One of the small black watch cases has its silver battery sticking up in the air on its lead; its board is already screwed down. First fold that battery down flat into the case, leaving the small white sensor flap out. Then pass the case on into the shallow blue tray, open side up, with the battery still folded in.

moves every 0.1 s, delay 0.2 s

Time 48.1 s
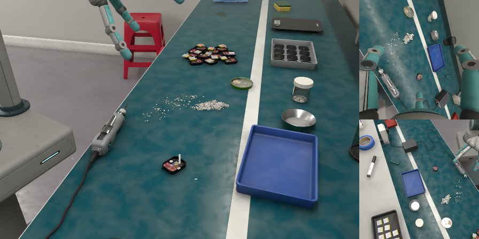C532 R477563462564577503538472412184t500394679i591553679m409553679e360490382

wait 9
Rt500501500i499500500m501500500
R500501498501500501500t500512500i490494500m510494500
R501502496503501502500
R502503494507502503500t500511499i491495499m509495499
R503505490510502504500t500507499i491495499m509495499
R504507486512503505500t500506500i491495500m509495500
R504509484514504506500t500506500i490494500m510494500
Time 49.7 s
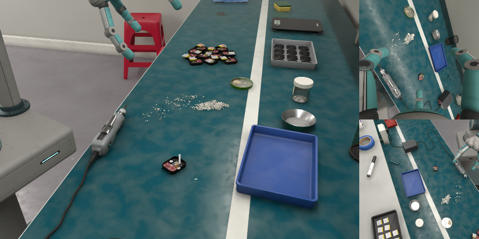C532 R477564460561579508537480410166t500407679i580546679m420546679e357491381

R504511483516505507500t500506500i495497500m505497500
R505511481516505506500t500507500i496498500m504498500
R506513478515506504500t500499501i495497501m505497501
R506517474514508502500t500510501i481489500m519489500
R507522468512511499500t500502500i500499500m500499500
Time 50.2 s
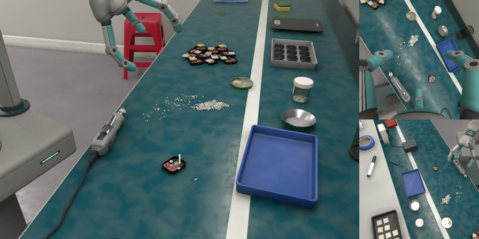C532 R480570452554580526531510405143t500417679i570540679m430540679e349492383

R508524464510513496500t500508500i495497500m505497500
R509527460509514494500t500498499i510506499m490506499
R510529458508515493500
R510530457507515492500e495508512
R510529459506514492500e497512512
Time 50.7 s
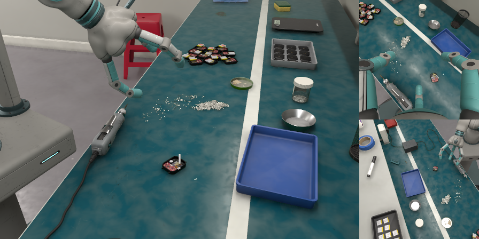C532 R485584430566569529508531405135t500421679i566538679m434538679e342494389

R508525464505512493500e502510512
R507520470504510494500e503511510
R505513478503507496500e498516507
R504508486501504497500e495519504
Re496513502
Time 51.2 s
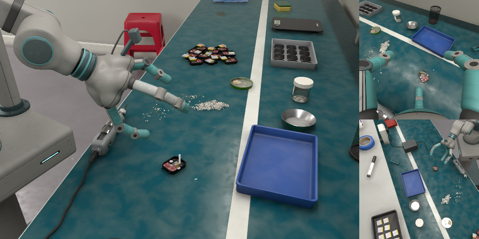C532 R490596413579558520493541409140t500420679i569540678m431540678e342501394

R501501497500501500500
hold
hold
hold
R506502501e506503502
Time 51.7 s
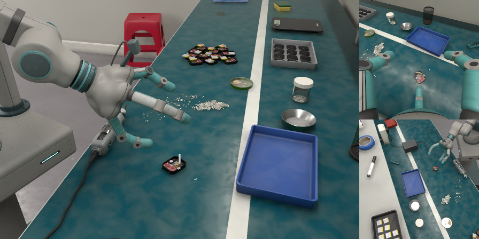C532 R490597411580558518491541409140t500420679i569540678m431540678e341504394

R513504503e513504503
R521506504e522505505
R527507506e528507507
R529508506e529508507
R527508506e528509507
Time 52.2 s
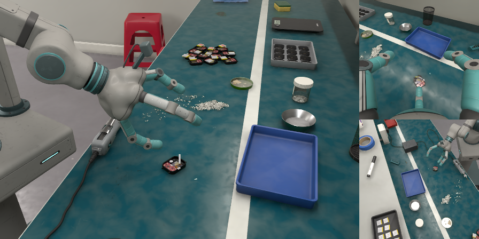C532 R501600414579558518491541409140t500420679i569540678m431540678e350506397

R519510504e520510505
R511511503e511512503
R504509502e505511501
R501507501e501508500
R500505500e500506500
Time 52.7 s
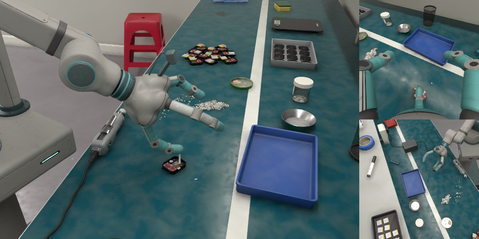C532 R508605415580558518491541409140t500420679i569540678m431540678e359512399

R499503500e500504500
Re500502500
hold
R500501500
Rm497501500
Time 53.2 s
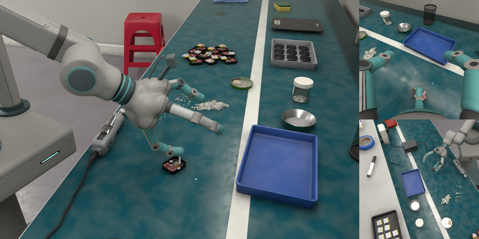C532 R508606415580558518491541409138t500420679i569540678m433539678e359513399

hold
R499501500m496502501
R497501500
R495501500
R494502500m495502500
R494503501e494505499
R494504501500499499500m495503499e494507498
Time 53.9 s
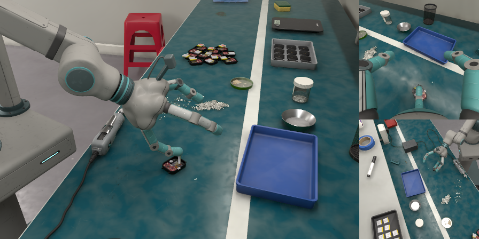C532 R506606415579558518491541409138t500420679i569540678m432539680e357513398

R495506501500499500500e496506499
R496506501500499501500m500501499e498503500
R498506501499500503500m502499500e507494502
R501507501499500506500m503499500e516485504
R504508502498500508500e519488504
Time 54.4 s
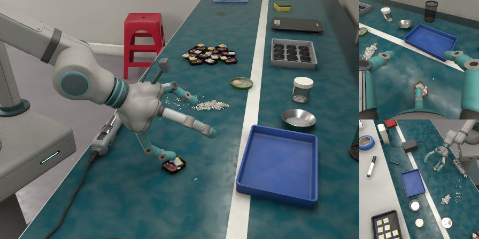C532 R504610416578560519491540409141t500420679i569540678m429541679e356514398

R506507502498500509500e517494504
R506506501498500509500
R505506500498500508500
R504506500498500506500
R503505500499500504500
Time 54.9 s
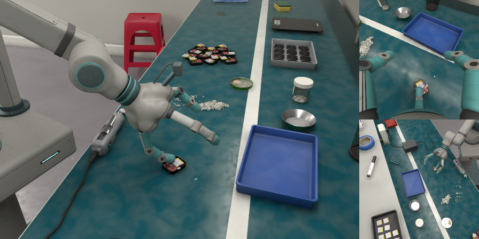C532 R506614416569571517486535408140t500420679i569540678m431540679e366510400

R501503500
hold
R500502500m498501500
Rm497501500
hold
Rm496502500
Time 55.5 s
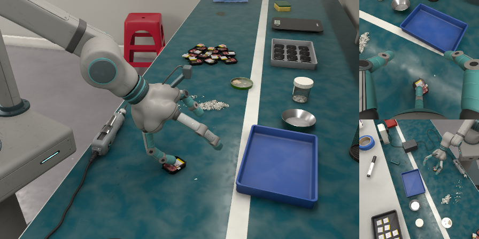C532 R506616416564575516484533407138t500420679i569540678m433539679e369509401

Rt500506500i494496500m504497500
R500501500t500513500i489493500m510494500
R500500500500500500500i489493500m511494500
R499497500498500502500t500508500i489494500m511494500
R497495499497498505500t500504500i489494500m511494500
R495495498496497508500t500503500i489494500m510494500
R495496498494495511500t500509500i490494500m510494500
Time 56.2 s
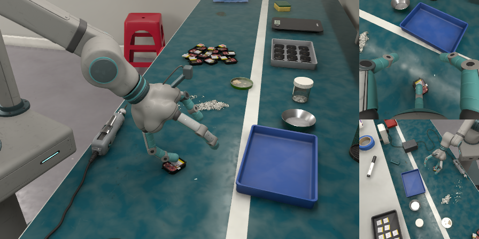C532 R506615416561578515484530406108t500433679i555531678m446531679e369508401

R495499498493494512500t500512500i490494500m510494500
R494502497492493512500t500512500i490494498m510494497
R494504497492492512500t500512500i490494494m510494492
R495505498493491511500t500512496i491495489m509495489
R495505498494490511500t500512492i495497493m505497493
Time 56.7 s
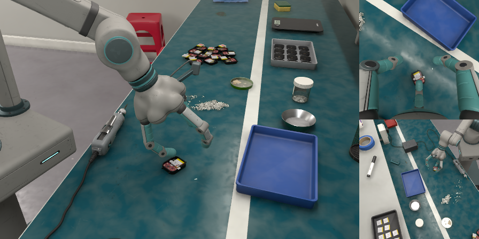C532 R502615415544589510490516402079t500446679i541523678m460523677e376506403

R495505498494490512500t500505497i498499500m502499500
R494506498494491512500t500510500i488493493m512493493
R494506498494491512500t500503495i499500498m500500499
R495506498495490512500t500508495i492496496m507496496
R495506498496490512500t500512491i489494495m511494495
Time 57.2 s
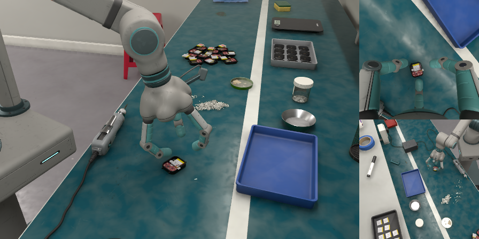C532 R498619413522597505506504400050t500461675i529516668m472516667e387505405

R495505498497491510500t500498498i504502501m496502501
R496505499497493509500t500495499e515506504
R497504499498495507500
R498502499499497504500
hold
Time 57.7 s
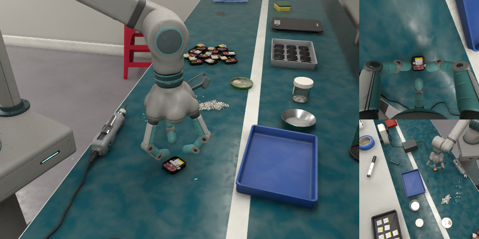C532 R495622412502600500522500402051t500464668i530517667m470517667e397507407

hold
R500500500500500500500
hold
hold
hold
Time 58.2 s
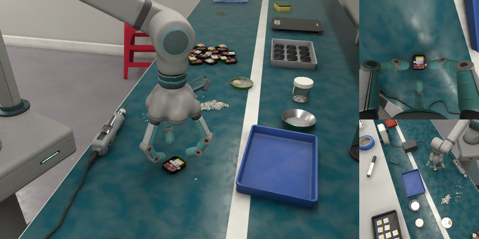C532 R495622412500600500524500403056t500462668i533519668m467519668e397507407

R500502500
R500506500
R500513500500499500500
R500518500
R500519500
R500516500
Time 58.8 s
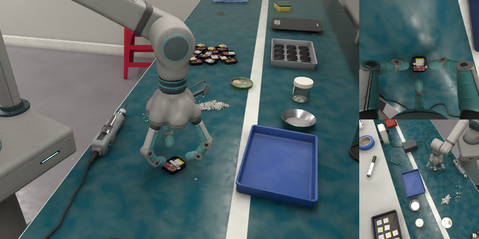C532 R495628412500600500525500403056t500462668i533519668m467519668e399509408

R500511500
R500508500
R500504500
R500502500
hold
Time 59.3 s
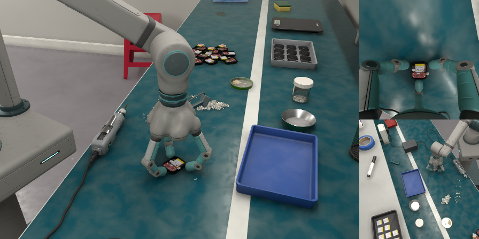C532 R495633412500600500525500403055t500463667i533519668m467519668e401510408

hold
R500503500t500501498i496498493m504498493
R500505500t500504494
R500505499
R500504499i497498498m504498498
Rt500500504i499499500m501499500
Rt500501504i496498499m503498499
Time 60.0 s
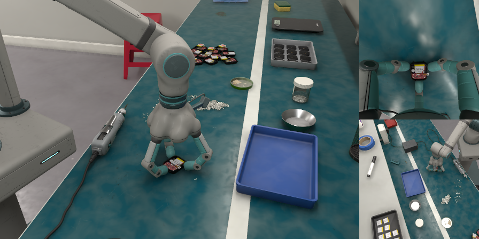C532 R495635412500600500525500403048t500465662i529517661m471517661e402511409

Ri497498499
Rt500503498i495497497m505497497
R500502499t500504496i495497497
R500500499
R500494500
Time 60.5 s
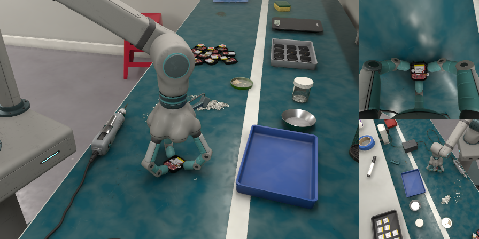C532 R495634412500600501525501403047t500465664i528516661m472516661e402510408

R501487500
R502482500
R502481500
R502485500
R502490500
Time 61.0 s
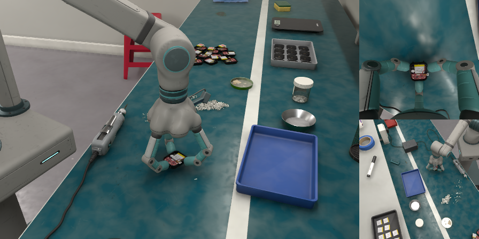C532 R495628412500600500525500403046t500465663i528516661m472516660e400508408

R500495500
hold
hold
hold
R506500500
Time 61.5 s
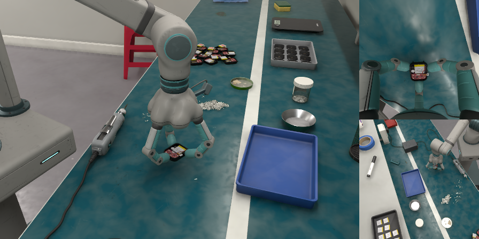C532 R496625412500600500525500403046t500465663i528516661m472516660e399508408

R514499500
R525499500500501500500
R536498500
R543499500500501500500
R546498500500502500500
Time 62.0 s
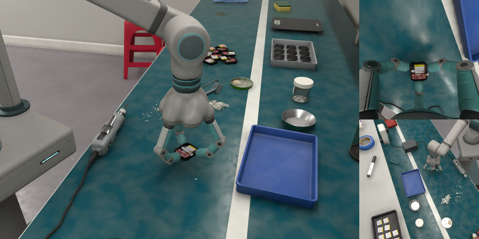C532 R506625412500600500524500403046t500465663i528516661m472516660e409511409

R546498500
R545498500500501499500
R543499500e532524503
R541499500500501499500e530528503
R540499500e530528503
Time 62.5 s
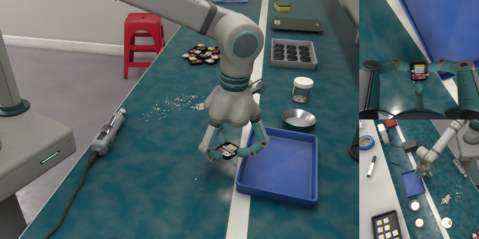C532 R531624412499600500522500402046t500465663i528516661m472516660e429522412

R537499501
R534500501
R525503500
R515505499
R507504500
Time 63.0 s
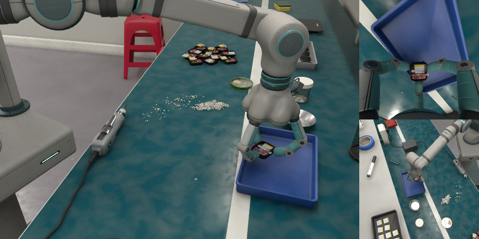C532 R550624413499600500521500402046t500465663i528516661m472516660e445536413

R502502500t500504499i496496498m504498499
R500501500
hold
hold
R500503500
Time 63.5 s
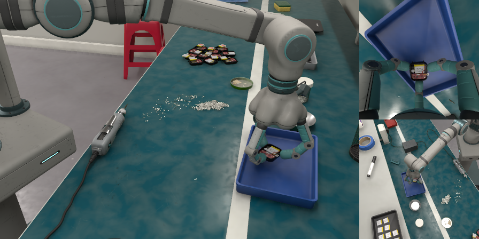C532 R552626413500600500521500402046t500465663i528516661m473516661e446537413

R501508500500501500500
R502513500
R503515500
R502515500
R501510500
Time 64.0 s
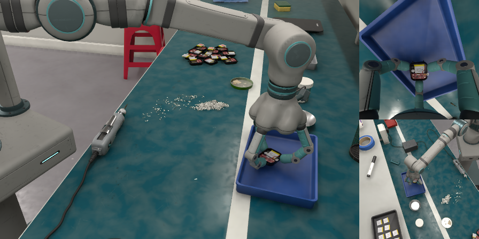C532 R553631413500600500520500402046t500465663i528516661m473516661e448540414

R500505500
R500503500
hold
hold
R499502500t500503498m503497498
Rt500502499i498498499m501498499
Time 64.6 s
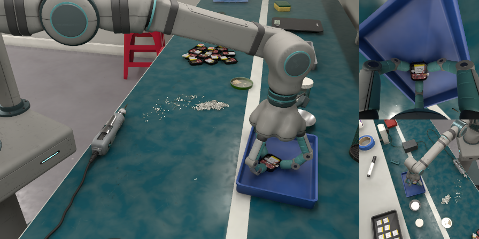C532 R553634413500600500520500402046t500465663i528516661m473516661e448541414

R499501500t500500501i501500500m499500500
R499500500t500497504i502501501m498502500
Rt500497504i503502503m497502502
R499499500t500498504
R499498500t500497503
R500497500
R500495500
